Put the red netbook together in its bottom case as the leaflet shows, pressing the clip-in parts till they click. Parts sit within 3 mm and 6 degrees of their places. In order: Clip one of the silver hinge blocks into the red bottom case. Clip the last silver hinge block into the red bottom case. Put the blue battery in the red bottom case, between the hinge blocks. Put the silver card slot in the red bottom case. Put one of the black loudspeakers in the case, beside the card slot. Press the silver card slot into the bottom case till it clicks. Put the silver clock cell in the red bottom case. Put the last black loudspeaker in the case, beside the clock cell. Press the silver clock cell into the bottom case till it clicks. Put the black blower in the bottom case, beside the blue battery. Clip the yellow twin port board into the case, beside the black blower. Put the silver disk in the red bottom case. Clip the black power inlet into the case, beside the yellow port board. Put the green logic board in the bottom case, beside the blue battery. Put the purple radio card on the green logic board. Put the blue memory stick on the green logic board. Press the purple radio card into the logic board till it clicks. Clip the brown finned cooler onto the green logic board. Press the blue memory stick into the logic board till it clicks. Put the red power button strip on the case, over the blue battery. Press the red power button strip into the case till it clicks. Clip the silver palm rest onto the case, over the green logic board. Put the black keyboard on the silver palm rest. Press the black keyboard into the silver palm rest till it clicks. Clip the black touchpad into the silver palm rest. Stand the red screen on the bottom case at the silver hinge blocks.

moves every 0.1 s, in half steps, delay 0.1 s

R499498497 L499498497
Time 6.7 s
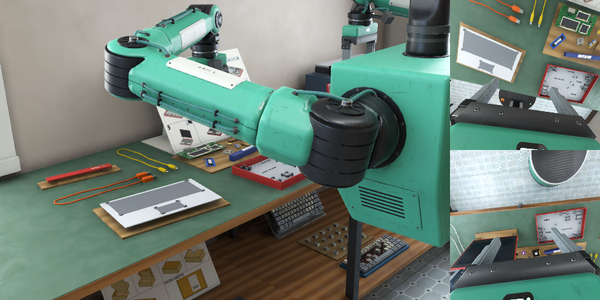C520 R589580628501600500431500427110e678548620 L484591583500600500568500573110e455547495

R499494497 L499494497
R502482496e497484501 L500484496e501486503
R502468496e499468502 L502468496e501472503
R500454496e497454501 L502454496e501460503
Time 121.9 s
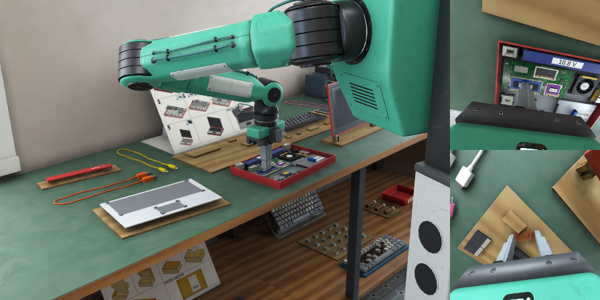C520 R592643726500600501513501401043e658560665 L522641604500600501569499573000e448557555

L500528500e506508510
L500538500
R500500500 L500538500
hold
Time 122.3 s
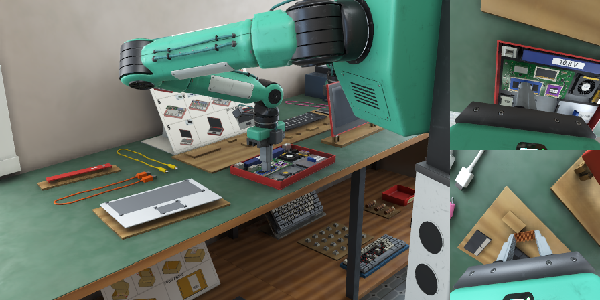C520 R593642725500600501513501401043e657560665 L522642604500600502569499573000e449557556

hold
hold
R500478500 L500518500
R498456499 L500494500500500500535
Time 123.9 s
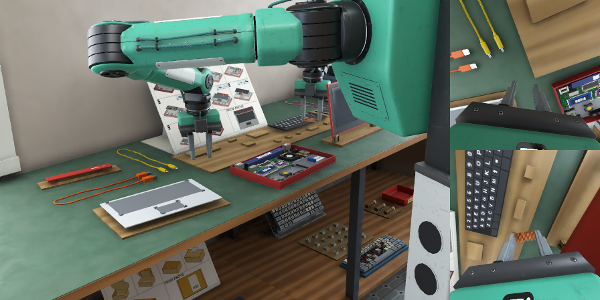C520 R562631684500600496598499479043e650554666 L471633606501600501599499512035e440542524

R448494408498438499500 L391500503501544503500
R448492408498444499500 L392500501500544500500
R449492407501452498500 L392500501500544500500
R450492408501458498500 L391500503501544503500
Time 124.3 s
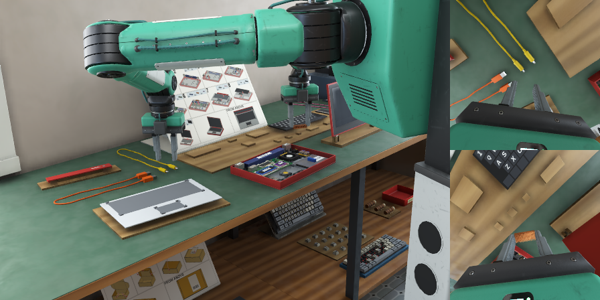C520 R550630664503600496598498522043e639554665 L447634606501600500598499479035e440542520

R450494408500462500500 L392502501501544503500e500498513
R450496408502464501500 L392502501501544503500
R449498407502468501500 L391500503501546503500
R448502408502470501500 L391500503501546503500
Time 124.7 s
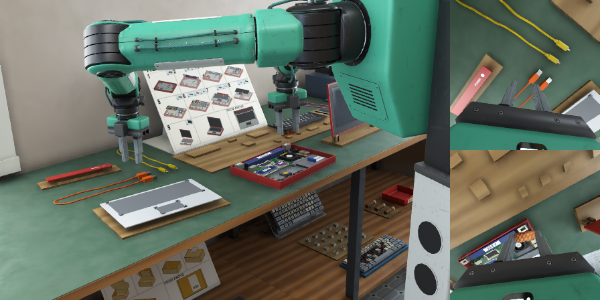C520 R539630645504600498588497547043e626554661 L422635607501600500586500448035e440542522

R448512408501470503500 L393500504501544503500
R448518413502470505500 L394498505501542503500
R452520422502474505500 L404498503501540503500e506514555
R459520434501478503500 L416498502501536503500e509512558
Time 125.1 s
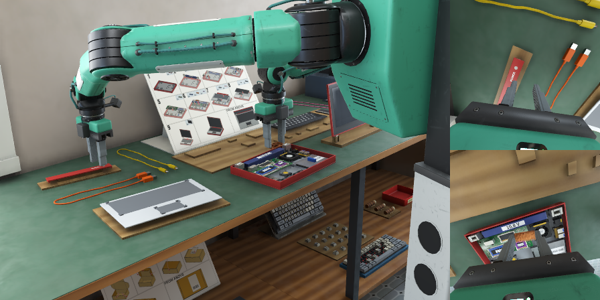C520 R528633628503600500577498564043e615556657 L401635607500600500568500427035e440545528

R470518453501484503500 L439498501501526503500e508514551
R480512468501488503500 L462498501499518502500e510516539
R493504483 L482498500
hold
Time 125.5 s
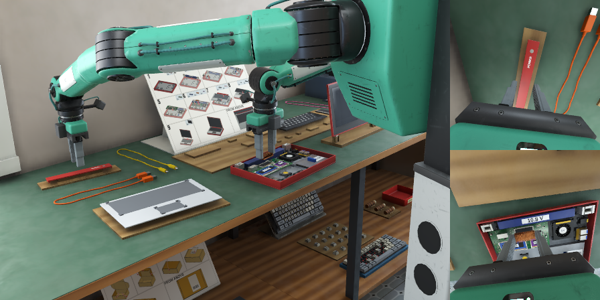C520 R522637619501600501569498572043e606559651 L389636608500600500554500416035e442547537

R503498499 L504496500
hold
hold
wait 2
L504496500
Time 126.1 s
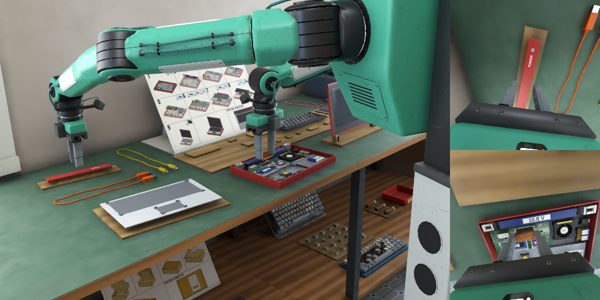C520 R522637619501600501570498572043e606559651 L389636608500600500554500416035e442547537

hold
hold
L504496497
hold
R503502499
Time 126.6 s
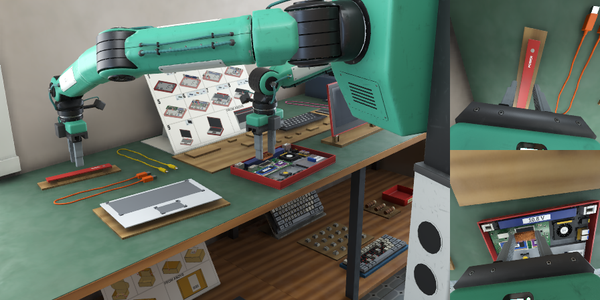C520 R522637619501600501570498572043e606559651 L389636608500600500554500416035e442547537

R502510501 L505500498502500501500
R502514501499498502500 L508504497
R503514499 L506508496501500498500
R503512499 L505510498
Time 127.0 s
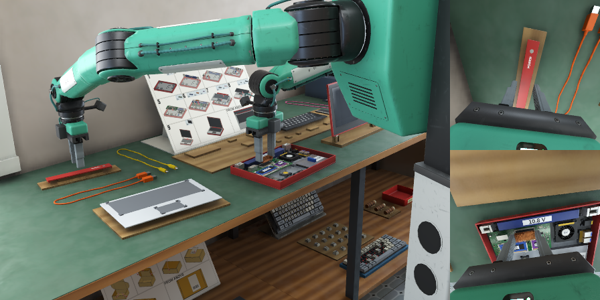C520 R522640619501600500569499572043e606561651 L390637608500600501554500416035e442548537

R503512499 L505512498
R503514499 L505512498
R503518499 L504508497
R503524499 L503506499
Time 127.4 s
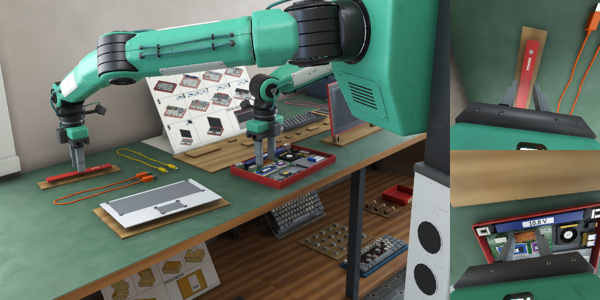C520 R522642619501600501569499572043e606562650 L390640607501600501554500416035e442549537

R503534499 L502508501
R503536499 L502508501
R504534500 L500508500
R504524500 L500508500
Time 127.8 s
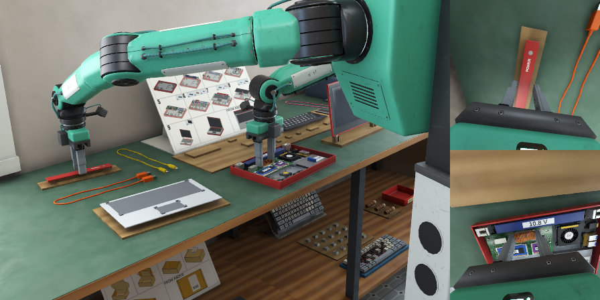C520 R522642619501600501569499573043e605563650 L391641607501600501554500416035e443550538

R504506500
R503496499 L502500501
R503494499500502500510 L503496499502502501483
R504494497499500502506
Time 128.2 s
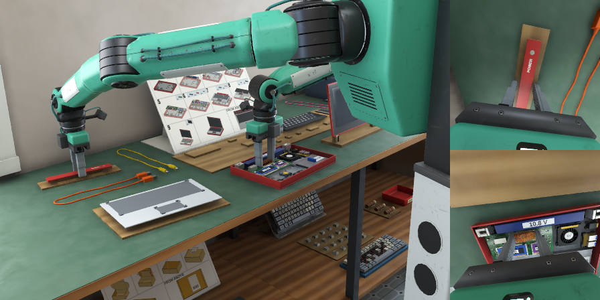C520 R522642619501600501569498572053e605562650 L390643608501600501554500416027e443551538

hold
R504496497500500500500
R503498499 L503496499
hold
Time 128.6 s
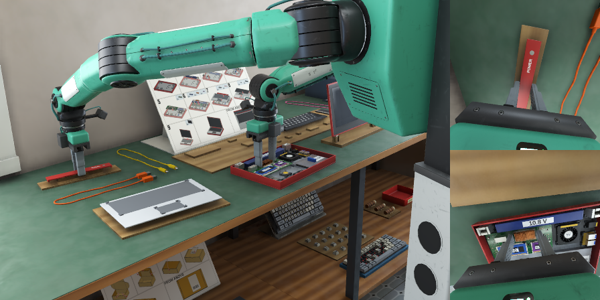C520 R522642619501600501569499572049e606562650 L390643608500600501553501415024e443551538

hold
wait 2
R503476499 L504476497
R506456501 L505456498
R522446505 L516442499500498500500
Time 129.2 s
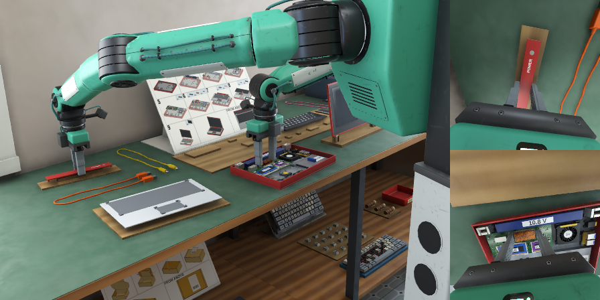C520 R522639619501600501569499572049e606560651 L390640608500600501554501416024e442549536

R546452507 L532440503
R578472515 L563460509500498500500e495476475
R602494520e585484541 L592484513498496499500e496480482
R613504524 L609498515498494499500
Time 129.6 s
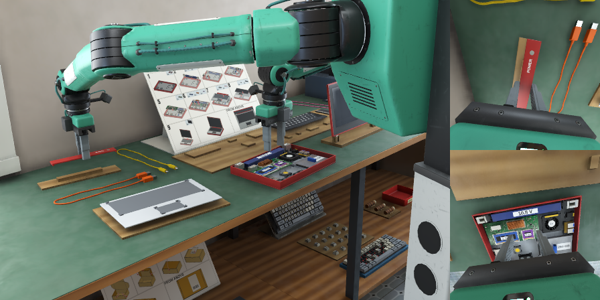C520 R534631621501600501569499572049e619555659 L399631609500600501555501416024e441543529

R613504524499500502500 L611502516501494498500
R611506520 L609506515501494498500
R608506521 L607506514498494499500
R602504520 L611504516498494499500e501496516
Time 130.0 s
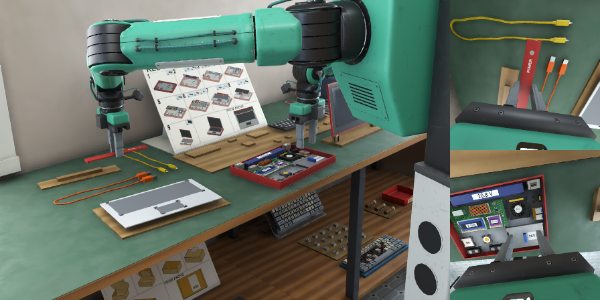C520 R558632627499600501569500572049e642553665 L423631613500600501559501419024e440542526

R589504518 L611504516500496500500e502494519
R567504514 L609504515501496498500e502500519
R543502508 L609504515501494498500e503504529
R521500502 L608504517500494500500e504502536
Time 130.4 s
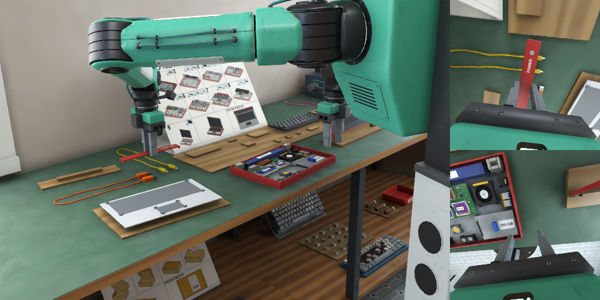C520 R575633631499600501569500572049e657552666 L446633616500600501562501421024e441542530

L608504517500494500500
R504500500 L609504515
L611502516500496500500
L611504516500494500500
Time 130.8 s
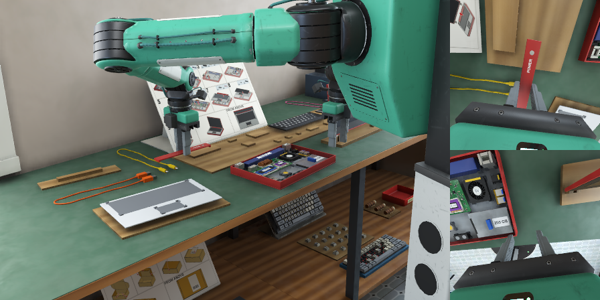C520 R576633631500600501569500572049e658552666 L469634620500600501565501424024e442543539

L611504516498494499500e518508567
L608504517498494499500e519506568
L608504517500494500500e526510573
L609504515500494500500e528512573
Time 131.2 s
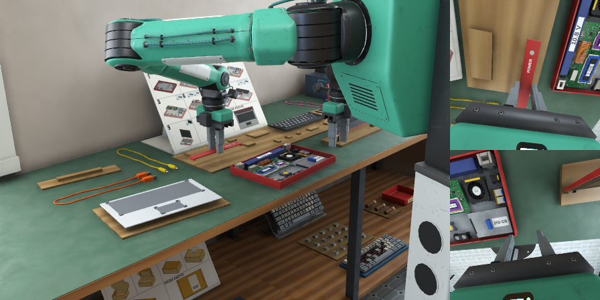C520 R576633631500600501569500572049e658552666 L493635624500600501568501427024e446545553

R501498498 L609502515500496500500
L598504514500496500500
L584504511500496500500
L563500509
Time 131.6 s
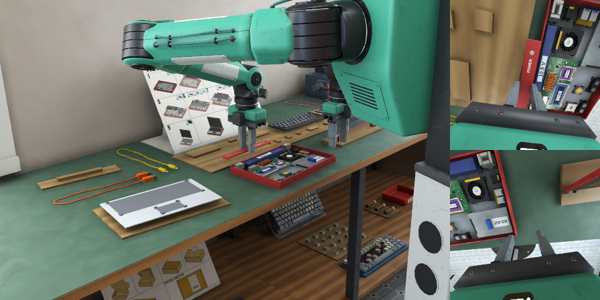C520 R576633631500600501569500572049e658552666 L515636627500600501571501430024e453548568

L542500506501498498500
L521500502
hold
hold
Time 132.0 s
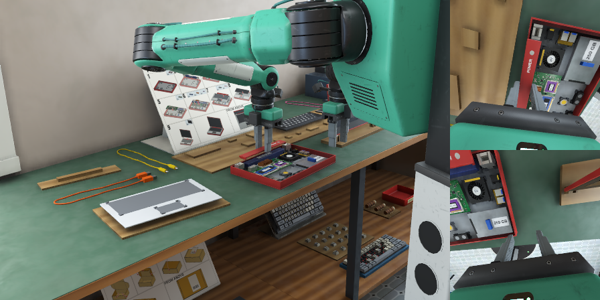C520 R576633631500600501569500572049e658552666 L522636629501600501572500431024e455550571

hold
hold
hold
L499498497
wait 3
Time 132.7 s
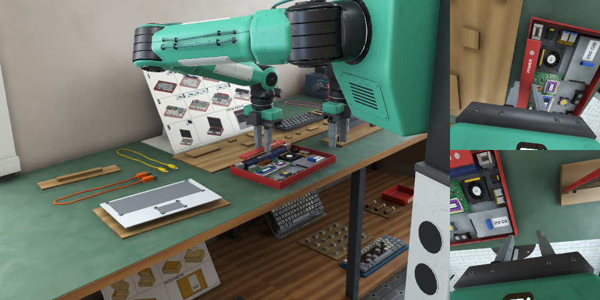C520 R576633631500600501569500572049e658552666 L522636629501600501572500431024e455550571

L503508499503502499500
L503514499504502496500
L501516498
L501512498503500499510e503502504
L503506499502500501505
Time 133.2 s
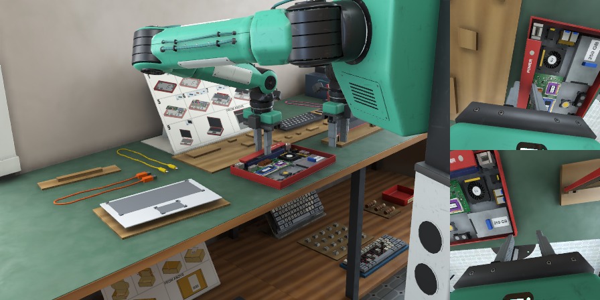C520 R576633631500600501569500572049e658552666 L522639629503600503571500430024e455551570

hold
hold
L502496496
L502490496
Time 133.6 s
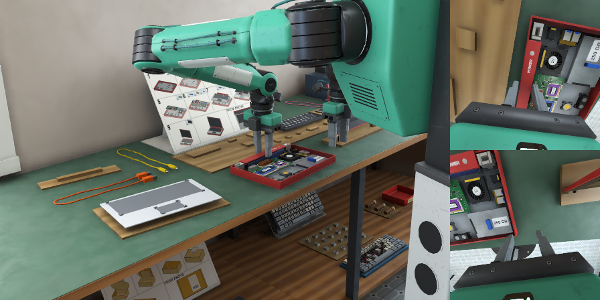C520 R576633631500600501569500572049e658552666 L522640629502600504571501430029e455551570

L501484498
hold
hold
hold
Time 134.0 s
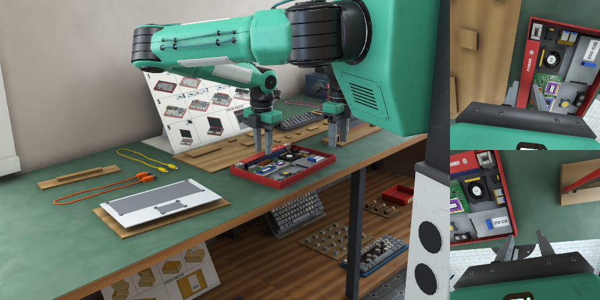C520 R576633631500600501569500572049e658552666 L522638629502600504571501430029e454550570

L501498498500500500471
hold
hold
hold
L502504501
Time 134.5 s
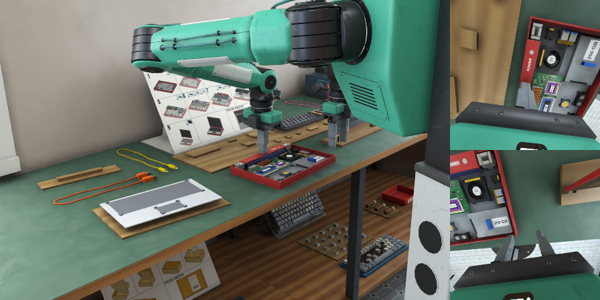C520 R576633631500600501569500572049e658552666 L522638629502600503571501430000e454550570

L502514501
L501524498
L501534498
L501540498
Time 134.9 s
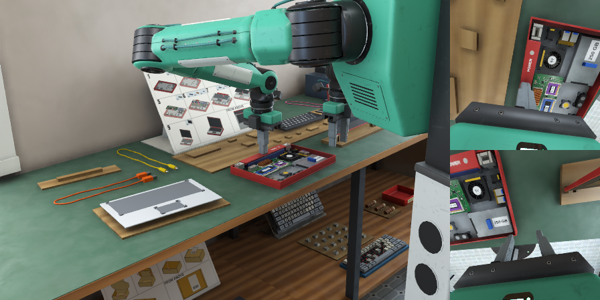C520 R577633631500600501569500572049e658552666 L522639629502600504571501430000e455551570

hold
hold
R486496515496486498540 L502520496
R468494528496468496540 L501500498501500498540
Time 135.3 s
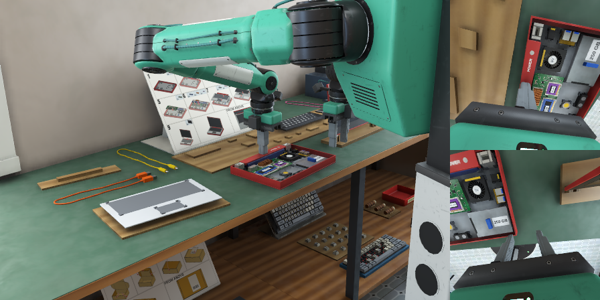C520 R577633631500600501569500572049e658552666 L522639629501600503571501430000e455551571

R451490549496450491535 L494474495502498496540
R443488563495438488500 L480450490504494497540
R447490578496440489500 L454454476501486498540e472468454
R457496590498446490500 L425478467500476500539
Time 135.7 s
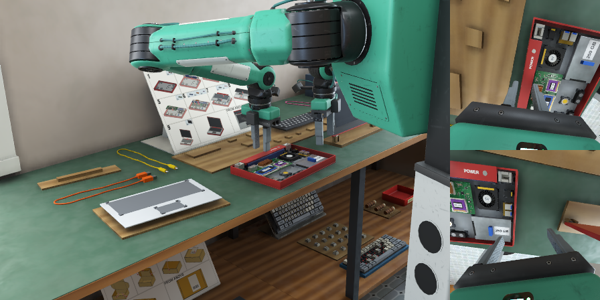C520 R565632643508600497536500593094e645548666 L519633628503600504574501432050e451547564

R470500599498456490500 L408496465499472502500
R483502604499466493500 L404502463497472501500
R498502606503472499500e489492499 L404504463498470499500
R511500606504474506500 L405502461500470500500
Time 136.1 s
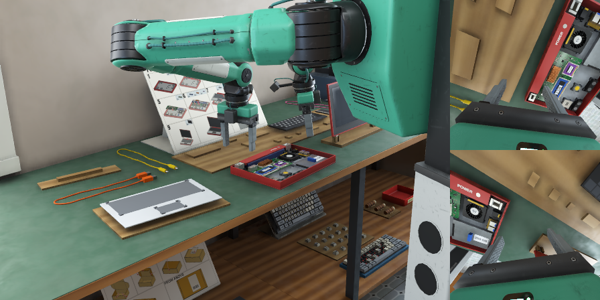C520 R559632665516599498506501600094e639547665 L498632620502600503586500449079e444545546

R527494601503474513500 L405502461499470502500e482490428
R541490597502472519500 L404502463499470502500e487488433
R546492595502470519500 L405502465499470502500
R548498596501470516500 L404502463499472502500
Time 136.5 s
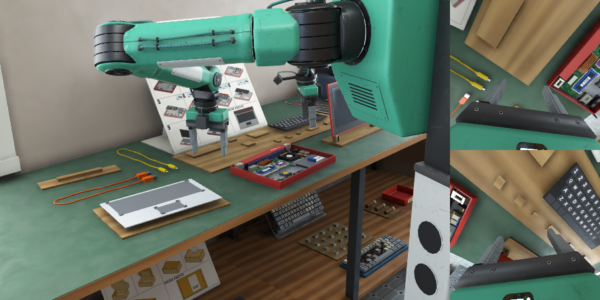C520 R565631687506600501486500599094e650546667 L477633612501600503595500470079e441543529

R543506596500474509500 L403502462497472501500
R539512596499478502500 L403502462498470499500
R532516588500482500500 L404504463500470500500
R527516574501486498500 L404504463499470502500
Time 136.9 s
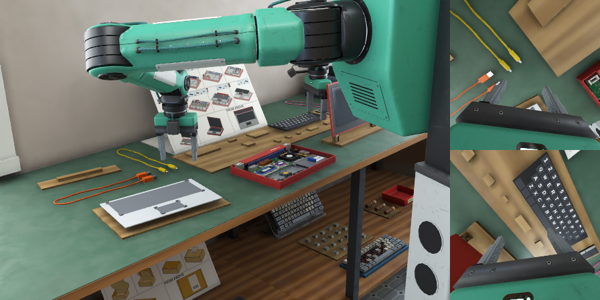C520 R573632705500600500469500595094e653549667 L459634605501600502599499488079e440543519

R520510553501492498500 L404502463499470502500e500490473
R514506534501496498500 L406500464500472500500e501492476
R509502518 L415498468500476500500
L430500469497478501500
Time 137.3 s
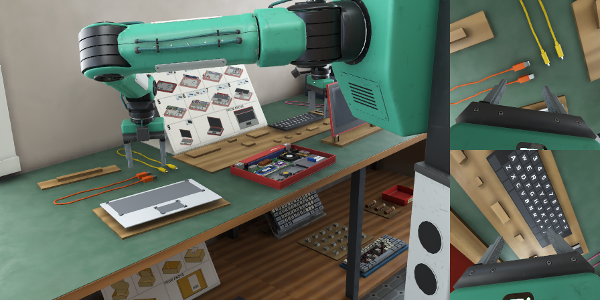C520 R577635718501600500463501593094e649552666 L437635597501600501599499511079e440542511

L450500479499484502500
L467500486499490502500
L486498493500494500500
hold
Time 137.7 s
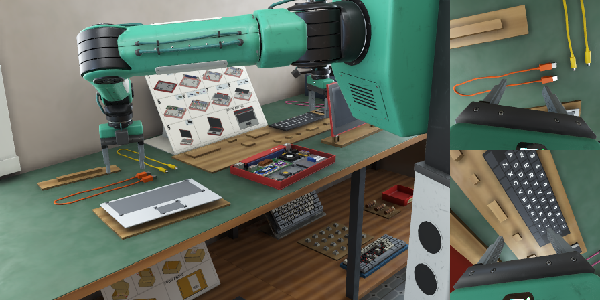C520 R577635718501600500463500593094e649552666 L425635593500600500597500523079e441542508

hold
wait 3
L504496500
hold
hold
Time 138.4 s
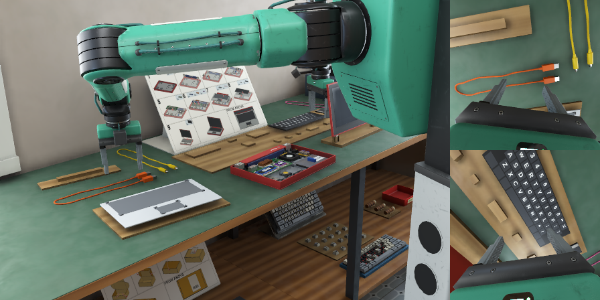C520 R577635718501600500463500593094e649552666 L425635592501600501597499524079e441542508

hold
B500497503
B499487513
B498473528
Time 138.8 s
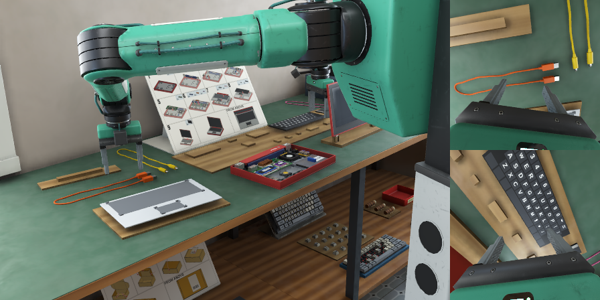C520 R576635719502600500461500592094e649552667 L425636590501600501597499525079e443542506

R507498499499498502500 B497459542
R509498500 B497449551
B497442557
B497440561
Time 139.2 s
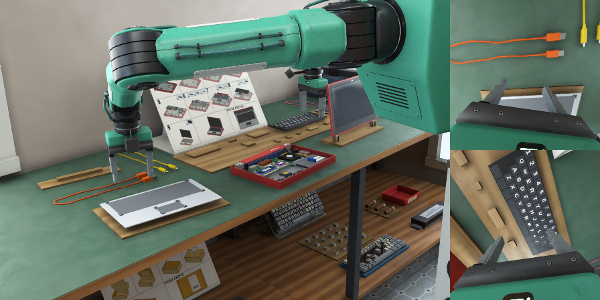C520 R569635720501600500448500585094e648552680 L438635571500600501592499539079e467542490

B497441560
B497447555
B497455546
B498467534
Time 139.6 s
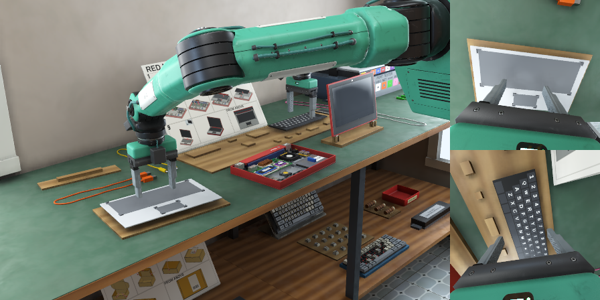C520 R559635720501600500434500575094e643552693 L455635551500600501584499554079e497542476

B499480520
hold
hold
hold
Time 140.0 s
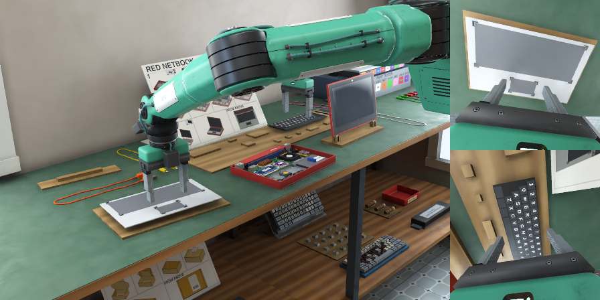C520 R557635720501600500432501573094e642552696 L459635548500600501582499557079e503542474

hold
hold
hold
hold
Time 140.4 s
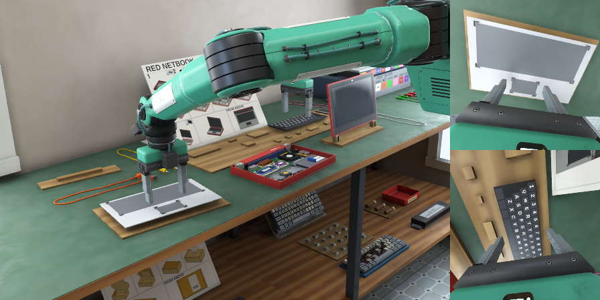C520 R557635720501600500432500573094e642552696 L459635548500600501582499557079e503542474

hold
hold
hold
R511506501500502500500 L502510501499500502500
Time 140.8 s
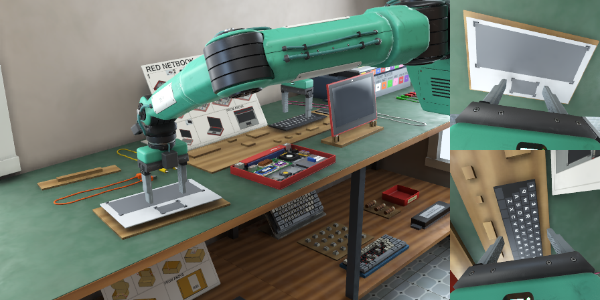C520 R556635719501600500432500573094e642552696 L459635548500600501582499557079e503542474

R515514501 L501524503498502504500
R512522499 L501528503
R505522498 L502520501
R503518499 L503510499
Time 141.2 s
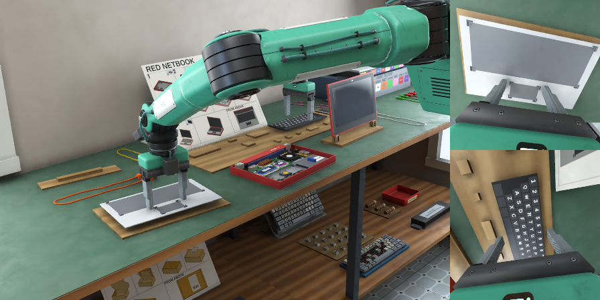C520 R558639720501600500432501574094e643554696 L458641548499600500583501556079e502544476

R503512499
R503506499
hold
hold
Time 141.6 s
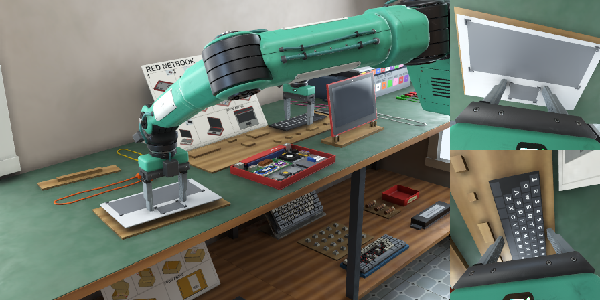C520 R558641720501600500432501574094e643556695 L458641548499600500583500556079e502544476

R503498499502502501480 L503502499500500500480
hold
R502498501500500500500
hold
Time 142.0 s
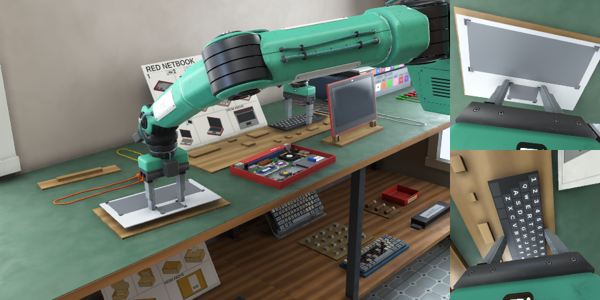C520 R558641720501600501433500574083e643555695 L458641548500600500583500556068e502544476

hold
hold
R503498499 L503480499
L506458501
L519442512
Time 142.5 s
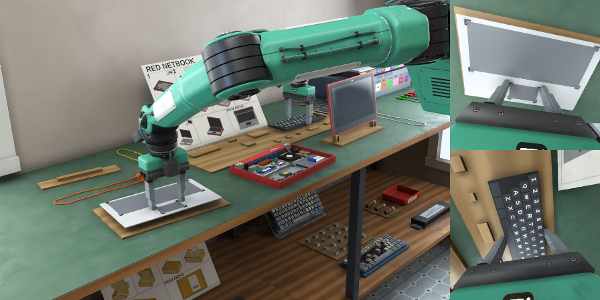C520 R558641720501600501433500574083e643555695 L458640548500600500583500556068e503544476

L537444523500498500500
L561466542500496500500
L583492558500494500500
L594504563500494500500e483498534
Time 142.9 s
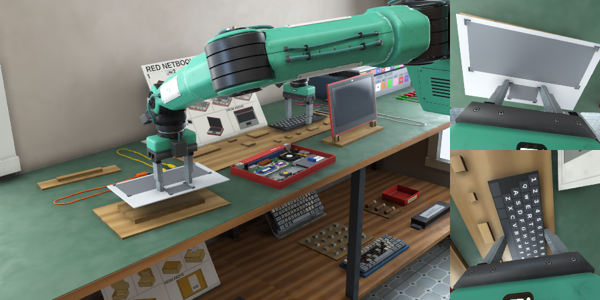C520 R558641720501600501433500574083e643556695 L468630555499600500582501558068e503542475

L595504564500494500500
L594504566500494500500
L595506564501494498500
L594504563501494498500
